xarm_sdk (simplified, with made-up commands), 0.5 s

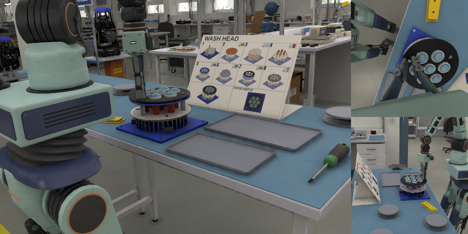R 320 68 138, 0 0 -100, 77 64 0, 15. Base. Camera -334 -738 371, 67 68 -30, 70 -71 -6
arm.set_servo_cartesian([320.1, 68.2, 138.3, 180.0, 0.2, 129.9])
arm.set_gripper_position(90)
base.move(0.0, 0.0, 0.0)

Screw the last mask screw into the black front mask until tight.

arm.set_servo_cartesian([319.5, 67.4, 133.3, 180.0, 0.2, 130.2])
arm.set_gripper_position(46)
